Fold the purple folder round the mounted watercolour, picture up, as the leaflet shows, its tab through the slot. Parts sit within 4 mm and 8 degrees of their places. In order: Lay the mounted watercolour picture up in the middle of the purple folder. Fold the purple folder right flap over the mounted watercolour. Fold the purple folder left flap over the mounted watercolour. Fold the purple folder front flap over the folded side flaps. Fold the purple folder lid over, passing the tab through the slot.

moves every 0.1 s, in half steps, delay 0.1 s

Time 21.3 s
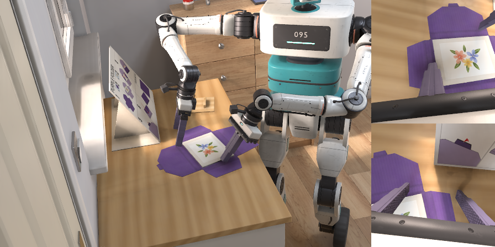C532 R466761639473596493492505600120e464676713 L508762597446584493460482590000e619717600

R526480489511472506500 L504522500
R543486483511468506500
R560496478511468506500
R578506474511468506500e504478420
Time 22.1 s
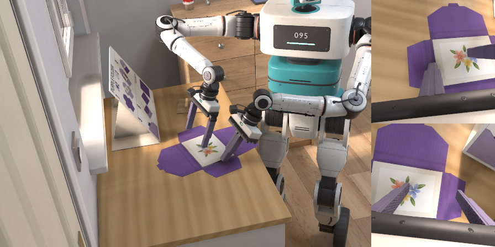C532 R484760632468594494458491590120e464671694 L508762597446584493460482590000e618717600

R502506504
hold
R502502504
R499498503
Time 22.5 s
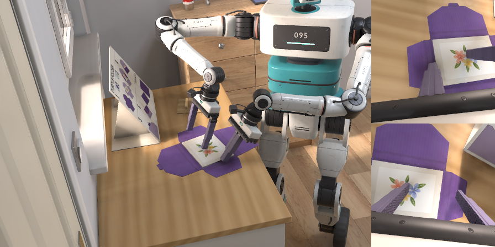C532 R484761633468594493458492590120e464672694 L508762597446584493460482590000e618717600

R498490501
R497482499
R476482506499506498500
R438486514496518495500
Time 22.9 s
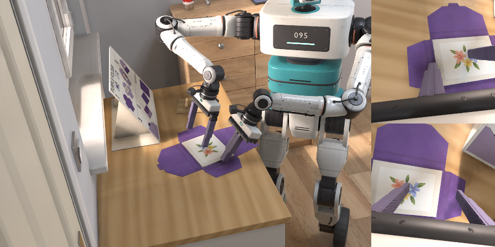C532 R485759633468595494458492590120e464671695 L508762597446584493460482590000e618717600

R419494519490526493500
R423504519489530494500
R440514513489532494500
R462524508489532494500
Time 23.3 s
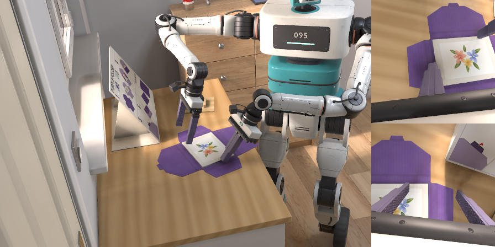C532 R470757637471596493474499596120e464674709 L508762597446584493460482590000e618717600

R480522504491524495500
R492512501497512497500
R497504499
hold
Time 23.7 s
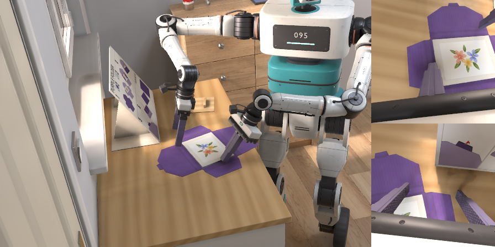C532 R465761638474596492491505599120e464676713 L508762597446584493460482590000e618717600

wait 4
R499502498
hold
hold
R507490497504488505500
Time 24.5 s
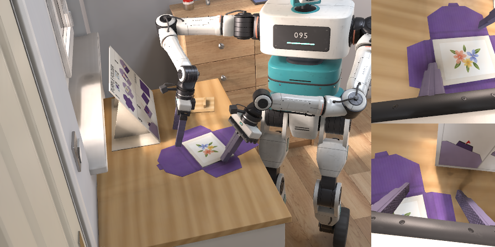C532 R465761638473596492491505599120e464676713 L508762597446584493460482590000e618717600

R517480495510474507500e500484480
R536482488511468506500
R554492483511468506500
R573506477511470506500
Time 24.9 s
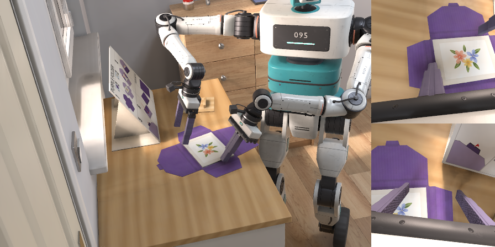C532 R471757636471595493472498596120e464674709 L508762597446584493460482590000e618717600

R578516474511474506500
R552524484508484503500
R519528494
R503522501
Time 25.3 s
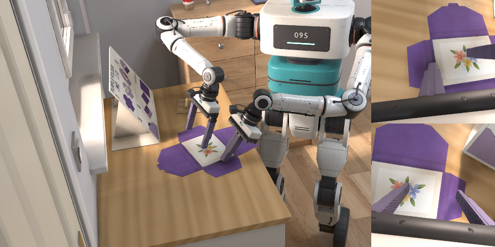C532 R484760632468594495458491590119e464672694 L508762597446584493460482590000e618717600

hold
L504522500
hold
hold
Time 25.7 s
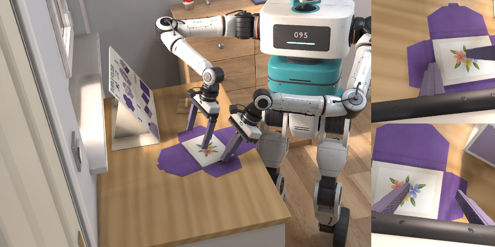C532 R484761632468595492458493591119e464672694 L508762597446584493460482590000e618717600

R501514502
R503514503
R504512505
R506512504
R506514504
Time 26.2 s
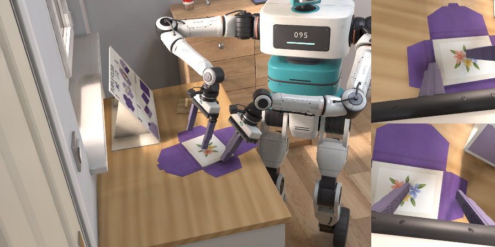C532 R484761632468594492459493591119e464672695 L508762597446584493460482590000e618717600

hold
hold
R507512506e500494491
Re501492488
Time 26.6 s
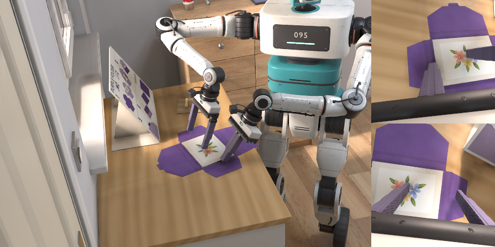C532 R485761632467594492459493591119e464672694 L508762597446584493460482590000e618717600

R509512505
R510510507
hold
hold
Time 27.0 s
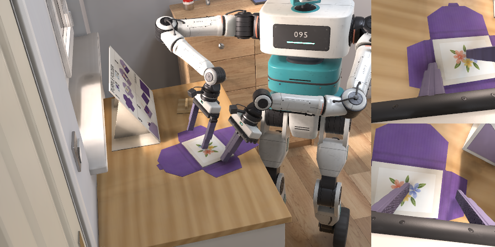C532 R485761633467594493460493591119e464671693 L508762597446584493460482590000e618716600

hold
R498498501
R487488495
R457484477
R434490466
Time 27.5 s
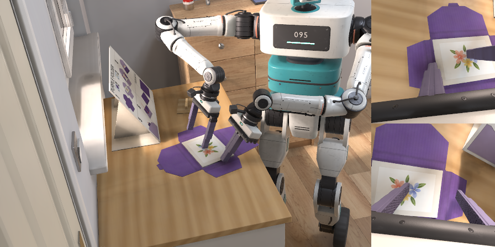C532 R484760632468595494459492591120e464671694 L508762597446584493460482590000e618717600

R426502461
R432514465
R458520479
R489518494
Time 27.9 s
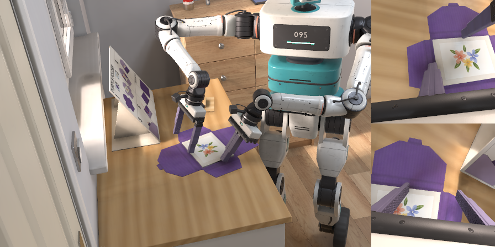C532 R470760625469595495458491590120e464671694 L508762597446584493460482590000e618716600

R503512501
R505506502
R508502503
R508500503
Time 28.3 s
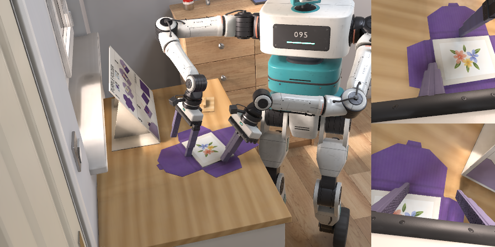C532 R469762624468595495458491590120e464672693 L508762597446584493460482590000e618716600

R500492500
R496484502499502498500
R489480516495512498500
R486484532491524495500
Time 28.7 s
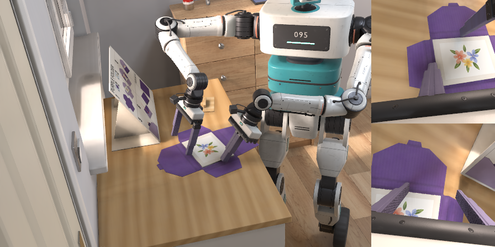C532 R469760625468595494459492591120e464672695 L508762597446584493460482590000e618716600

R485492540489530494500
R487502539489530494500
R487516539490530493500
R488524536490528493500
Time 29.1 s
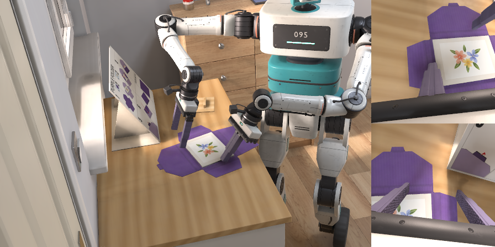C532 R467758633471595493478500597120e463674706 L508762597446584493460482590000e618716600

R490518522494518496500
hold
hold
hold
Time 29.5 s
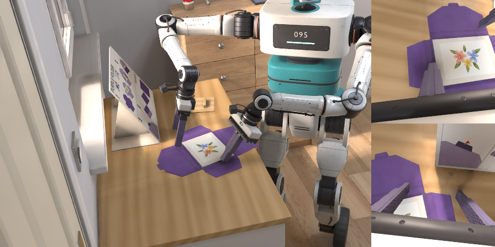C532 R465761638473596492491506599120e464676713 L508762597446584493460482590000e618716600

R507490497505486502500 L504504498499498494500
R519480494511474504500 L503492497
R539480489511468506500e500480465 L501490493501498497500
R556488484511468506500 L502496490
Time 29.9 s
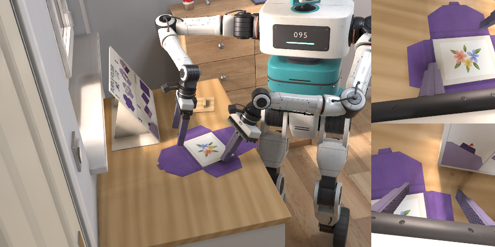C532 R467759637472596493482502598120e464675711 L508762597448585492459483589000e617716600

R574500478511470506500 L506514493
R580514478511474506500 L508526499
R553522485506484504500 L505520502
R520526496 L505518502
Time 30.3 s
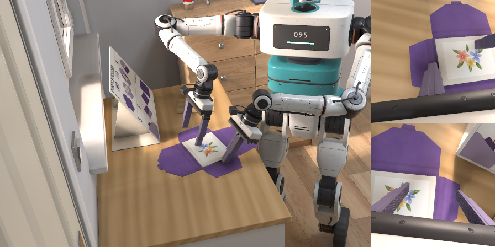C532 R482758633468595495460492591120e464671697 L509762595448585492458482589000e618716600

R503520503
R502508504
R504508505
hold
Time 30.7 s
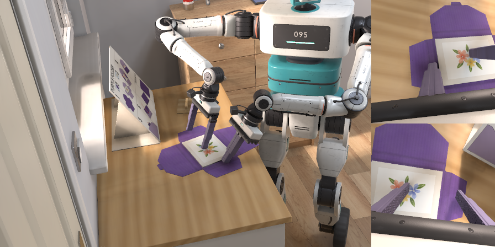C532 R484761633468595493458492591119e464672694 L509762595447584492459483589000e619716600

R502502504
R499494503
R496486502
R489480500
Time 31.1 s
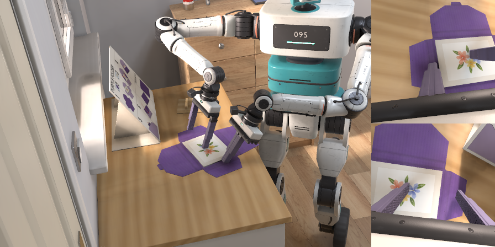C532 R485760633468595494458492591120e464672694 L509763595447584492459482589000e619716600

R458484510497510497500
R425490518493524494500
R419498520490530493500
R433506517489532494500
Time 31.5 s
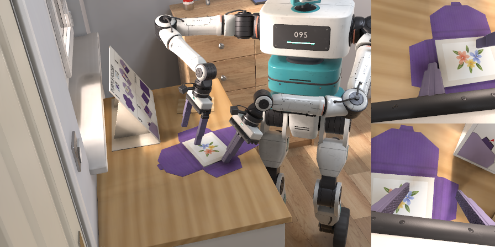C532 R476757635470595494466495594120e463673703 L509763595447584492459482589000e619716600

R453518512489532494500
R470526507489530496500
R486518502493518499500
R496506500497506499500
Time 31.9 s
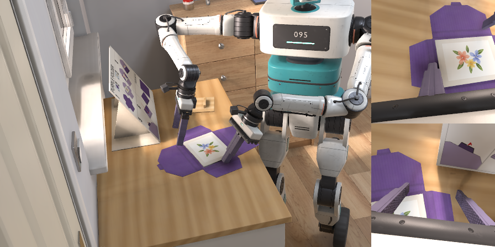C532 R465760638473596493489504599120e464676712 L509763595447584492459483589000e619716600

hold
hold
hold
R504512494503500501500e499492483
